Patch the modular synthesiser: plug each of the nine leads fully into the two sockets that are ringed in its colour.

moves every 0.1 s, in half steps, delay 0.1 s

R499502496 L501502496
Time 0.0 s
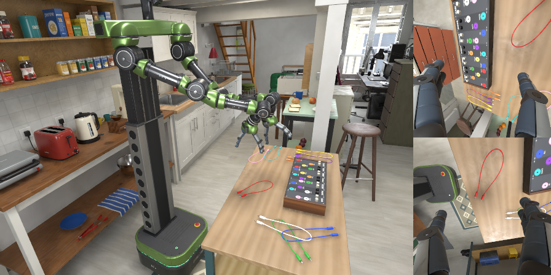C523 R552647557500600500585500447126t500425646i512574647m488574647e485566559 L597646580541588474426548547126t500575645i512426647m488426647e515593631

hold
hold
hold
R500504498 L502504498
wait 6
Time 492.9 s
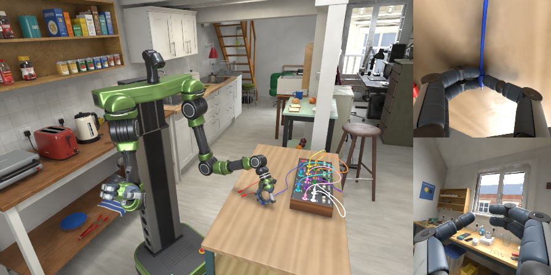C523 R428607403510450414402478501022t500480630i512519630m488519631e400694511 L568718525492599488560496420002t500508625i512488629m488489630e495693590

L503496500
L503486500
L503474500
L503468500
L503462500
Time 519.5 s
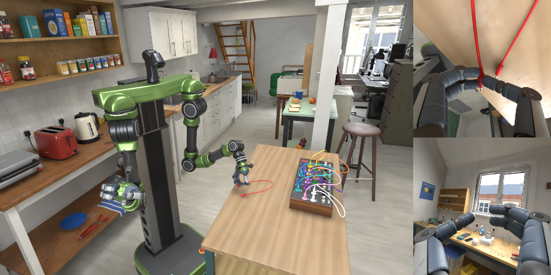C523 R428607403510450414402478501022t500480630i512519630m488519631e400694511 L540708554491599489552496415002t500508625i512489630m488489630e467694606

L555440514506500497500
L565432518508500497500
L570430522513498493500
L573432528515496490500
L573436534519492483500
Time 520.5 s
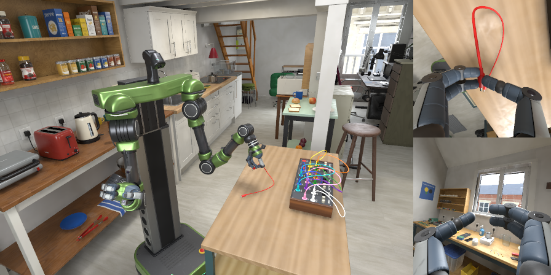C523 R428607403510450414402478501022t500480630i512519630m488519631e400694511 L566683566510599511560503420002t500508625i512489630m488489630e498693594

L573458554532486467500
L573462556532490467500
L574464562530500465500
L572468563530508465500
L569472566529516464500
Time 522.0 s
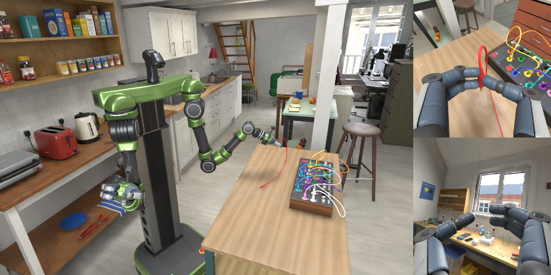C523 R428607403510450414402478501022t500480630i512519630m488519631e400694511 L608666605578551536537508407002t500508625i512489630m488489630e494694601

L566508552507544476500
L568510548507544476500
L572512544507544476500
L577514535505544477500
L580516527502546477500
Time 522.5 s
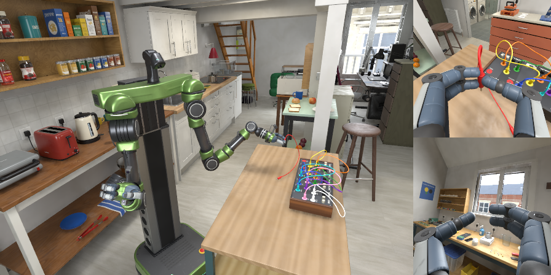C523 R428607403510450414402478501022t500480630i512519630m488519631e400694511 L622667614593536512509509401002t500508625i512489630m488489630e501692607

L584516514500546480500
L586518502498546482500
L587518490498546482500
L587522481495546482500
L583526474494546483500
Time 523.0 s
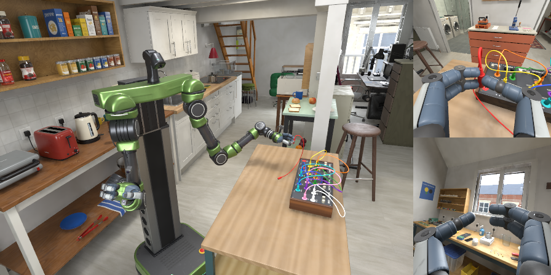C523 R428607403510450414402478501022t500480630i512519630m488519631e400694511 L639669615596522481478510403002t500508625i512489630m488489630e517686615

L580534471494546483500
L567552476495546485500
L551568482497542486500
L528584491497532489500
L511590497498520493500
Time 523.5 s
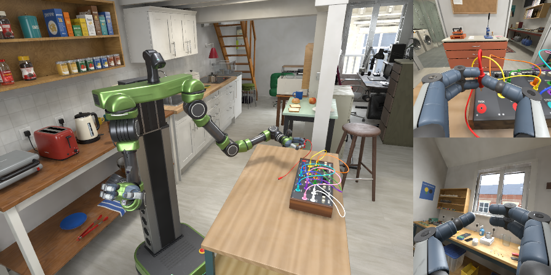C523 R428607403510450414402478501022t500480630i512519630m488519631e400694511 L652678610587510451450511414002t500508625i512489630m488489630e534674622

L503588500
L503574500500504500500
L503550500
hold
hold
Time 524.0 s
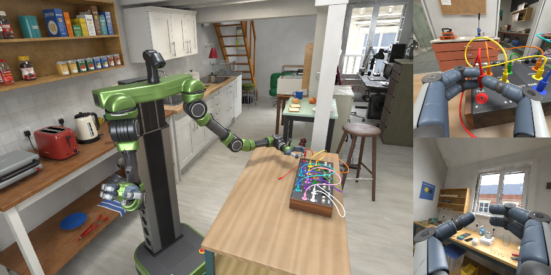C523 R428607403510450414402478501022t500480630i512519630m488519631e400694511 L653691609583508445445511417002t500508625i512489630m488489630e538671624

hold
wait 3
L504506501
L504508501
hold
hold
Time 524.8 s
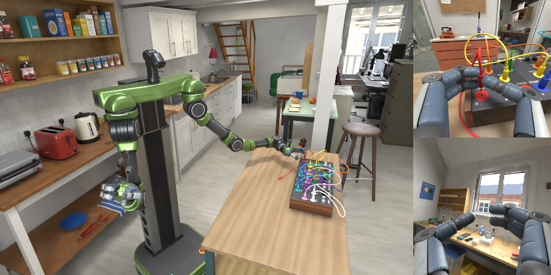C523 R428607403510450414402478501022t500480630i512519630m488519631e400694511 L653692609583508445445511417002t500508625i512489630m488489630e538670624

hold
L503504500
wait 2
L501506501
L499510501497500500500
L496514504494500500500
L497516503
L501516501
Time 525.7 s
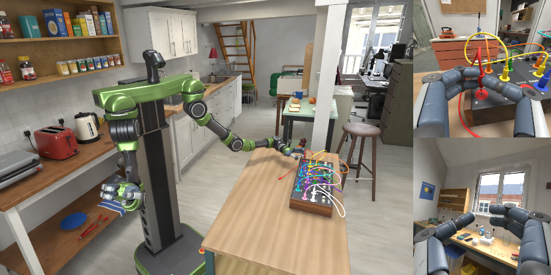C523 R428607403510450414402478501022t500480630i512519630m488519631e400694511 L652693610583507445445510417002t500508625i512489630m488489630e538671624

L506514497
L508514497
L508516497
L506516500
L503514500
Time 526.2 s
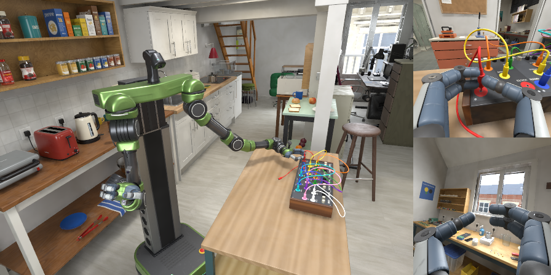C523 R428607403510450414402478501022t500480630i512519630m488519631e400694511 L653695609583507445445509417002t500508625i512489630m488489630e539669624

hold
hold
hold
L503512500
L503516500
L501520501
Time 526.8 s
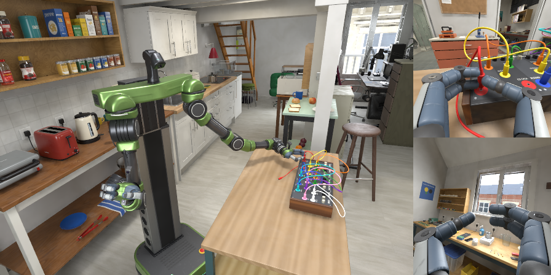C523 R428607403510450414402478501022t500480630i512519630m488519631e400694511 L653696609583506445445510417002t500508625i512489630m488489630e539669624

L501524501
L501528501
L499526501
L499530501
L500534500
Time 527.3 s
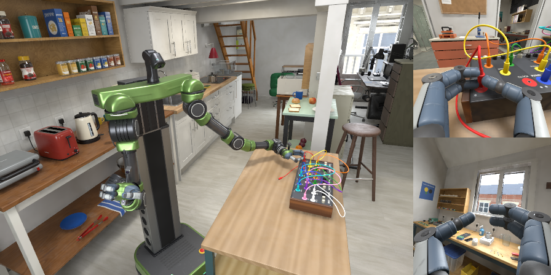C523 R428607403510450414402478501022t500480630i512519630m488519631e400694511 L652697610583506445445510417002t500508625i512489630m488489630e540668625

L501538501
L501542501
L500546500
L499546501
L499548501
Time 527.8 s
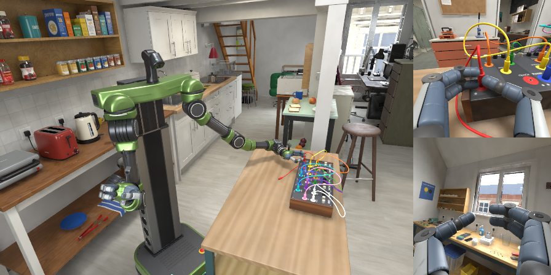C523 R427607403510450414402478501022t500480630i512519630m488519631e400694511 L653698609584505445445511417002t500508626i512489630m488489630e542666625

L507510501499500501500
hold
hold
L504510504
hold
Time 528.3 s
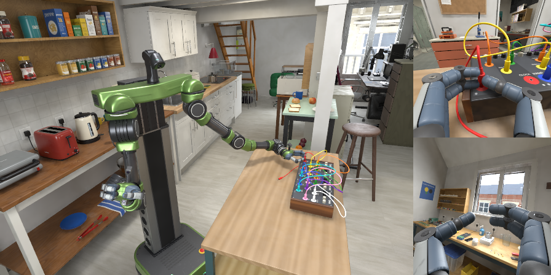C523 R428607403510450414402478501022t500480630i512519630m488519631e400694511 L654698609584506445445511417002t500508626i512489630m488489630e541667625

hold
hold
L504506501500500500500
hold
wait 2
L503506500500500500500
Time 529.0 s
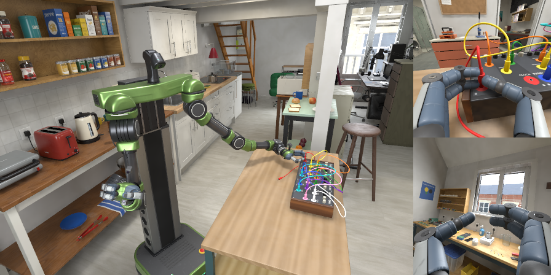C523 R428607403510450414402478501022t500480630i512519630m488519631e400694511 L654698609584506446445512417002t500508626i512489630m488489630e541667625

hold
hold
hold
L503506500500500500500
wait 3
Lt500482486i500517489
Lt500487491i500513492m500513492
Lt500499499i500502497m500502497
Lt500510503i500494500m500494500
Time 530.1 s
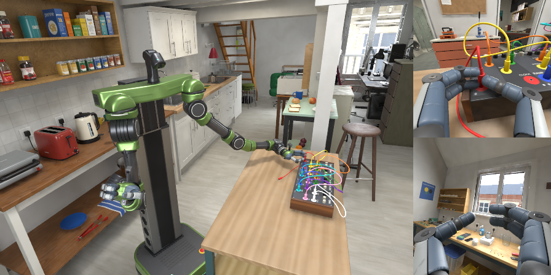C523 R428607403510450414402478501022t500480630i512519630m488519631e400694511 L654698609584506446445513417002t500508626i512489630m488489630e541668625

Lt500512504i500493500m500492500
L504506501t500512504i500493501m500492501
L504506501t500505502i500496501m500493501
Lt500501500i500499500m500494501
hold
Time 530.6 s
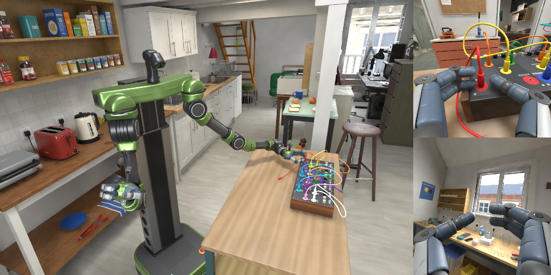C523 R428607403510450414402478501022t500480630i512519630m488519631e400694511 L654698609584506446445512417022t500521630i512481631m488481630e541668625

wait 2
Lm500499501
Lm500500501
hold
L501508501499500504500m500501500
L502510504499502510500m500501500
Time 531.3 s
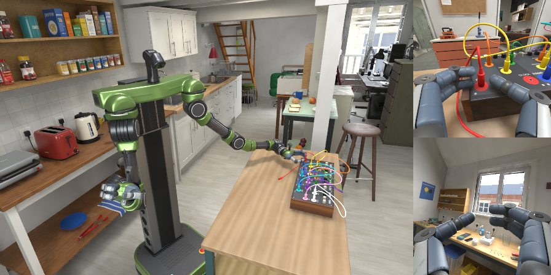C523 R428607403510450414402478501022t500480630i512519630m488519631e400694511 L654698609584506446445512417023t500520629i512481630m488479631e541668625

L502510504497502511500
Lm500502499
hold
Lm500502499
Lm500502499
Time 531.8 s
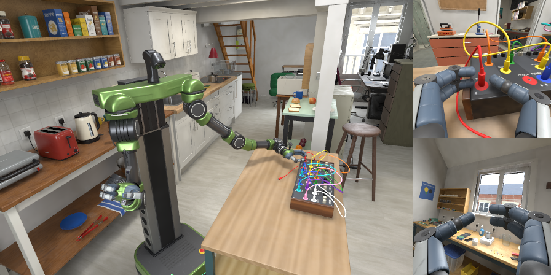C523 R428607403510450414402478501022t500480630i512519630m488519631e400694511 L654698610583509445444509418022t500520629i512481630m488481631e541667625

Lm500502499
Lt500495500i500505500m500506499
hold
Lt500495500i500505500
L500512500t500495500i500505500m500506499
Lt500495500i500505500m500506499
Lt500501500i500505500m500506499
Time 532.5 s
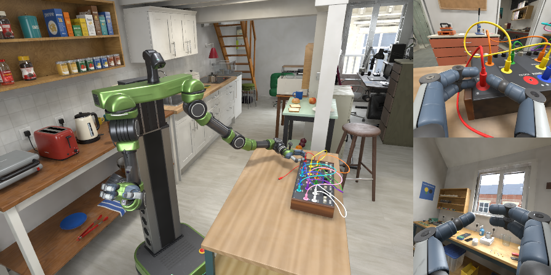C523 R428607403510450414402478501022t500480630i512519630m488519631e400694511 L654698610583509445444509418011t500514630i512488630m488484632e541667625

Lt500502500i500505500m500506499
Li500500499m500507499
hold
Li500498500m500507499
Lm500507499
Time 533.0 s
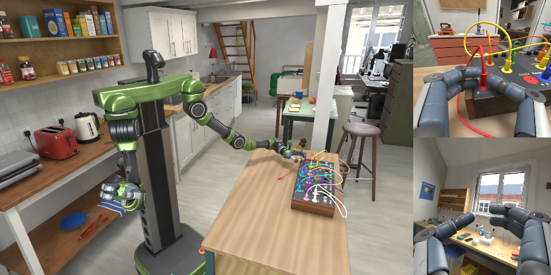C523 R428607403510450414402478501022t500480630i512519630m488519631e400694511 L654698610583509445444509418009t500515630i512490630m488489632e541667625

Lt500498499i500501500m500503498
Lt500488493i500508496m500509494
Lt500488492i500509495m500509493
Lt500491495i500508496m500508495
Lm500509495
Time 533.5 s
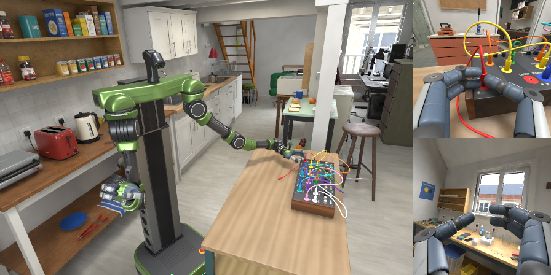C523 R428607403510450414402478501022t500480630i512519630m488519631e400694511 L654698610583509445444509418003t500511628i512490630m488492631e541667625

Li500509495
Lt500491495i500510495
Lt500490494i500510494m500510494
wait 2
Lt500489493i500511493m500511493
L503518500
L501522501t500488493i500512493m500512493
L501526501
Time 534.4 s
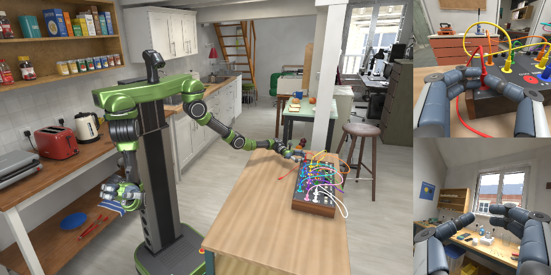C523 R428607403510450414402478501022t500480630i512519630m488519631e400694511 L654698610583509445444509418003t500512628i512491631m488492631e542667625

L501532501t500487491i500513491m500512492
L501536501
L501540501t500485490i500513492m500513491
L501546501
L501550501
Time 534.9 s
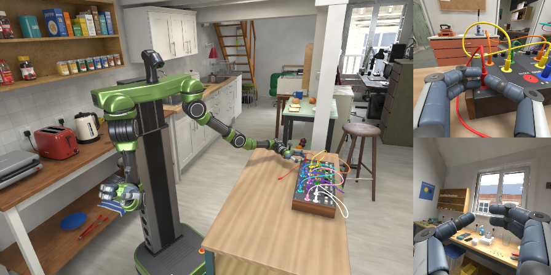C523 R427607403510450414402478501022t500480630i512519630m488519631e400694511 L654698609583508445444510418003t500512628i512491631m488492631e543665626

L501554501t500484488i500514491m500514490
L500558503
hold
L511514503499500501500t500483487i500515490m500515489
hold
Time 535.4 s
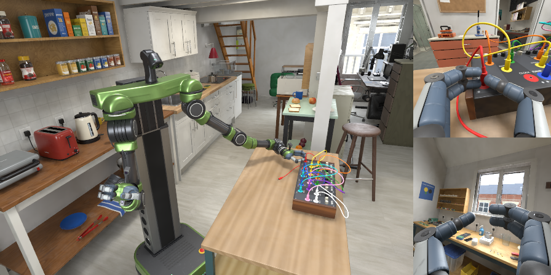C523 R427608403510450414402479501022t500480630i512519630m488519631e400694511 L654698609583508445444511418003t500512628i512491631m488492631e545663626

L510514504499500501500t500482486m500516489
hold
Lt500480485i500516489
hold
Lt500479484m500516488
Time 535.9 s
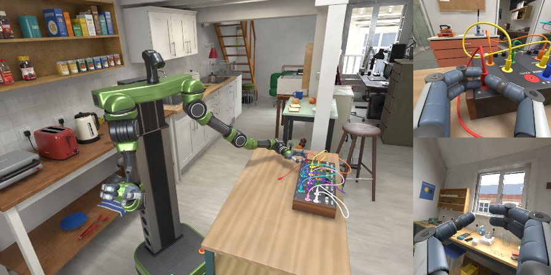C523 R428607403510450414402478501022t500480630i512519630m488519631e401694511 L655698609583508444444511418003t500512628i512491630m488493631e544664626

hold
L504506501500500500500
Lt500479483i500517488m500518487
hold
hold
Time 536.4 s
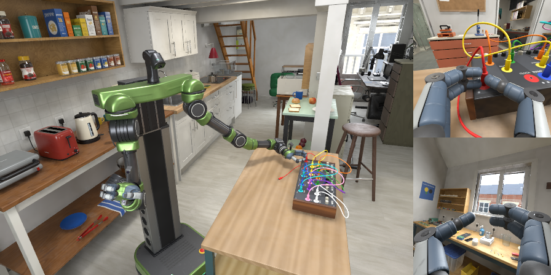C523 R428607403510450414402478501022t500480630i512519630m488519631e400694511 L655698609583508444444512418003t500512628i512492630m488493631e543665626

L503506500500500500500
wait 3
Lt500481486i500515490m500516489
R503504500 Lt500491495i500507496m500507496
Lt500501500i500499500m500499500
Lt500502500i500498500m500498500
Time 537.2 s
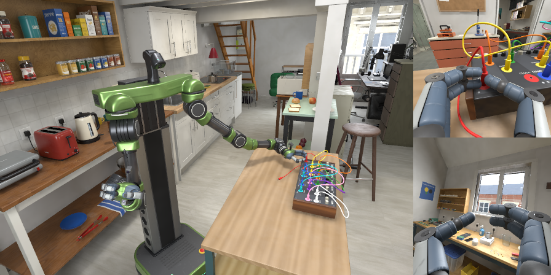C523 R428607403510450414402478501022t500480630i512519630m488519631e400694511 L655698609583508444444512418003t500512628i512491631m488492631e543665625

Lt500504500i500497500m500497500
Lt500505500i500496500m500496500
Lt500506501i500492500m500489500
Lt500503501i500493500m500488500
Lt500502501m500488500
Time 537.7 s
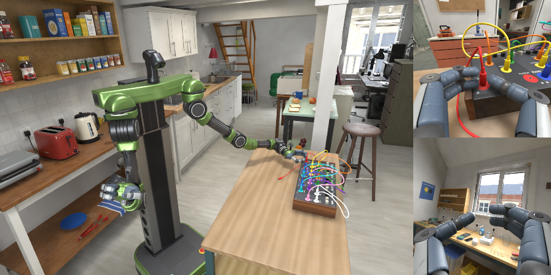C523 R428607403510450414402478501022t500480630i512519630m488519631e400694511 L655698609583508444444512418018t500519629i512484631m488484630e543665625

hold
Lm500495500
L504506501
Lm500499500
hold
Lm500501501
Lm500502501
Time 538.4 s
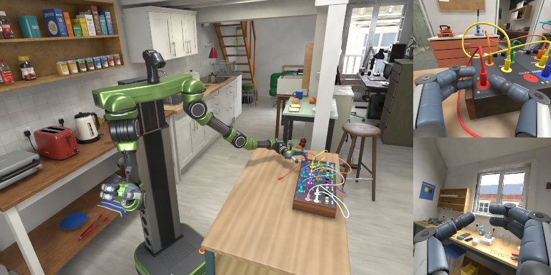C523 R428607403510450414402478501022t500480630i512519630m488519631e400694511 L655698609583508444444512418022t500519629i512482631m488478631e543665625

Lm500503501
L496508504
L479510516497500500500m500503500
L461508529
L446496539m500503499
L441478541m500503499
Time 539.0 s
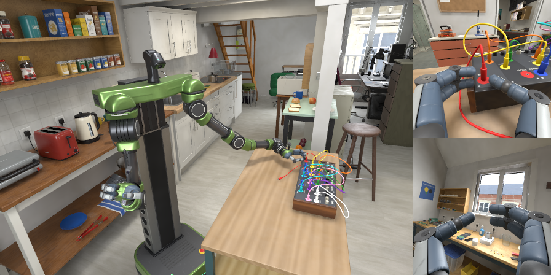C523 R428607403510450414402478501022t500480630i512519630m488519631e400694511 L650698613583508444444511418021t500519629i512482631m488480631e538670626

L451456534m500503499
L467448523m500501500
L483462512m500499500
Lm500499500
hold
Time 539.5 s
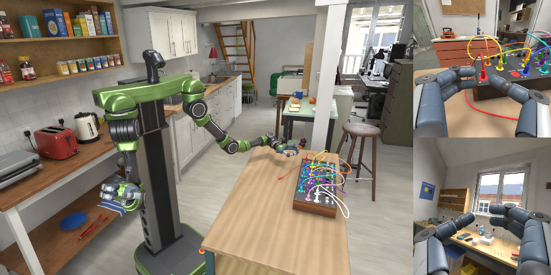C523 R428607403510450414402478501022t500480630i512519630m488519631e400694511 L643689617583508444444511418020t500519629i512482631m488482631e530676626

hold
hold
hold
B500506504
B500517512
B500531522
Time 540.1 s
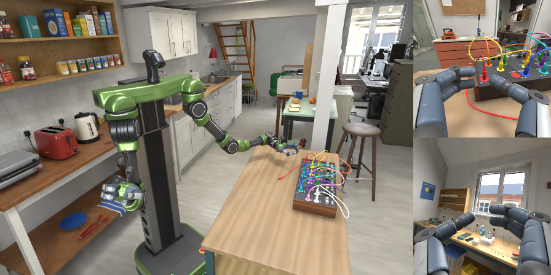C523 R431608404511450414402478500022t500480630i512519630m488519631e403694513 L644688621584507446445511417021t500519629i512482631m488482631e531676629

B501543531
B500553537
B499557540
L494498500500500500500 B497558540
L494492487 B497554539
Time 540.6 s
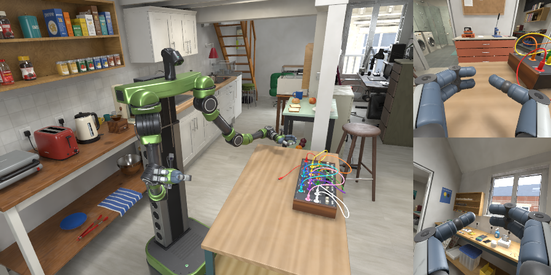C523 R475605431523449417403478487022t500480630i512519630m488519631e431694529 L656691673590507457457510410021t500519629i512482631m488482631e542676661

B498547534
B500535526
B501523517
B501510508
hold
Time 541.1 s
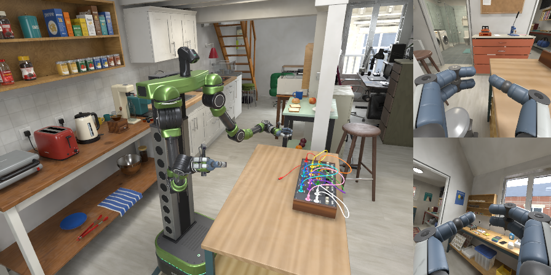C523 R500607445530450419405478479022t500480630i512519630m488519631e447694541 L660691702593508465464510407021t500519629i512482631m488482631e544678681

hold
hold
hold
hold
hold
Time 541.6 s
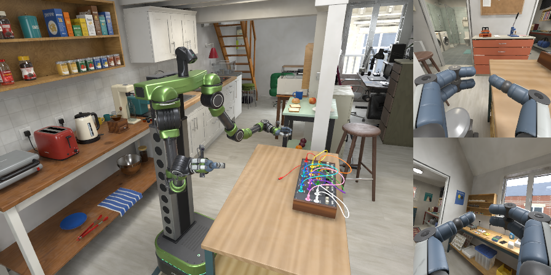C523 R499607444530450419405478479022t500480630i512519630m488519631e446694541 L659690701593508465464511407021t500519629i512482631m488482631e544678681

hold
hold
hold
hold
hold
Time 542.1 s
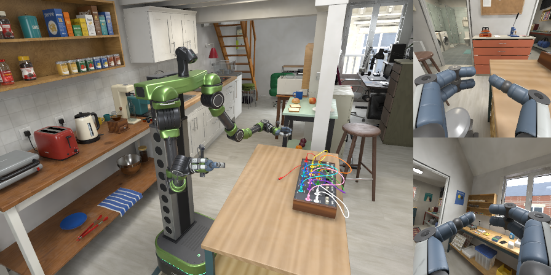C523 R499607444530450419405478479022t500480630i512519630m488519631e446694541 L659690701593508465464511407021t500519629i512482631m488482631e544678681

hold
R516518506511498498500
R539536513523496495500
R566554521535494492500
R583564525542494492500
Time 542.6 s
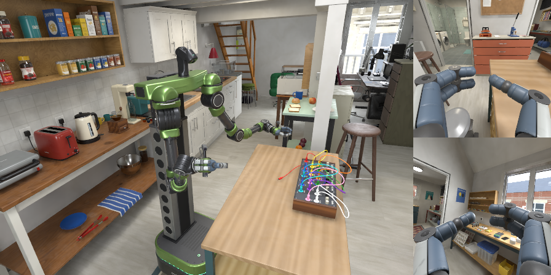C523 R504611445530457415405482476022t500480630i512519630m488519631e447694543 L659690701593508465464511407021t500519629i512482631m488482631e544678681

R592570528547492491500 L496498498
R595572529548492490500
R595574529550492489500
R597574528550492489500 L496498493498500501500
R597572528548492490500 L505500475492496510500
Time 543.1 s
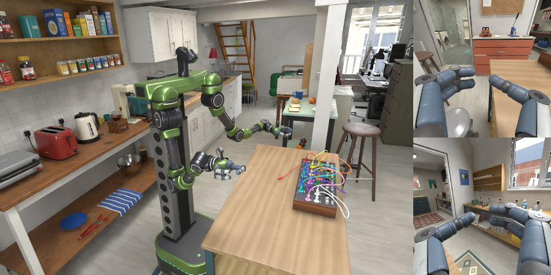C523 R524626451532485406405499468022t500480630i512519630m488519631e449694545 L659690701593508465464511407021t500519629i512482631m488482631e544678681

R597574528548492490500 L514504452484492520500
R597572528548490490500 L524504430477490531500
R596574526550490489500 L526504416474488536500
R596574526550490489500 L529506412470488538500
R597572528550492489500 L529506412468488540500
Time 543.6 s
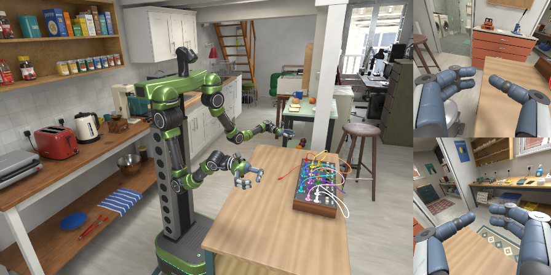C523 R544641457538514408408518465022t500480630i512519630m488519631e456693542 L664691689593522469470490405021t500519629i512482631m488482631e543682673

R597572528551492491500 L530506411468488540500
R598572527550492489500 L530504411470486538500
R597574525550490489500 L529506409471486540500
R597574525550490489500 L529506409471486540500
R596572526548490490500 L530506411468488540500
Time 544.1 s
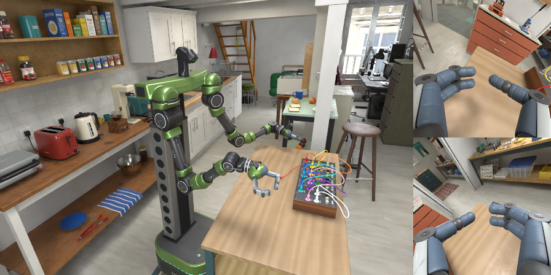C523 R565656462544542421412536470022t500480630i512519630m488519631e465691539 L671693671586541471486464408021t500519629i512482631m488482631e544683666

R596572526548492490500 L530504411468488540500
R596572526548492490500 L532506413468488540500
R596572523550492489500 L530506411471486540500
R595574524550490489500 L530506411470486538500
R595574524550492489500 L530504411470486538500
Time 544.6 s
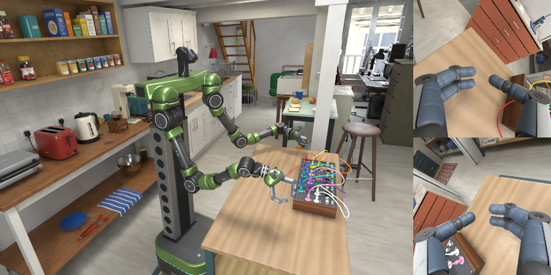C523 R586671468552562441416551480022t500480630i512519630m488519631e475687535 L678695653575558468508444418021t500519629i512482631m488482631e550681660

R595574524550492489500 L530506411470488538500
R596572523548492490500 L532506413470488538500
R596574523548492490500 L532506413471488540500
R596574523548492490500 L530506414470486541500
R595576524550492489500 L530508414470486541500
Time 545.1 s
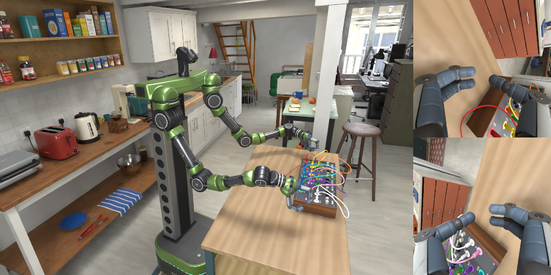C523 R606686474559574468421561495022t500480630i512519630m488519631e485681530 L685697636560569460532433432021t500519629i512482631m488482631e558676655

R593574525549492487500 L527510413470486538500
R589574530547492488500 L522518416472488537500
R585570535546492489500 L514526419474488536500
R573564543535494492500 L504534421478490529500
R562556548523496495500 L494538421486494519500
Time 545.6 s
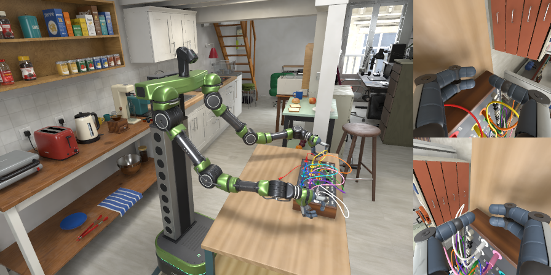C523 R625701481566575496425566511022t500480630i512519630m488519631e497671524 L689701619545574451555433450021t500519629i512482631m488482631e566670649

R547544550 L486536428
R536530548 L481526438
R522518534 L484514458
L488506477
R502504506
